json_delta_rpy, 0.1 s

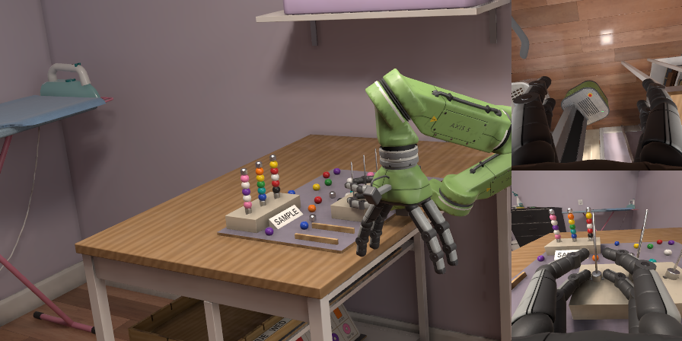R 543 -181 70, 91 -41 -5, -41 -91 -2, 18, tips 18 -18 147, 18 16 146, -18 17 146, -18 -17 146. L 409 435 157, 0 0 -100, 84 -54 0, 126, tips 18 74 147, 18 -74 147, -18 -74 147, -18 74 147. Base. Camera 350 1729 676, 21 -94 -27, -98 -19 -11

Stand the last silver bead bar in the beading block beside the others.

{"right": {"grip": 0.19}}
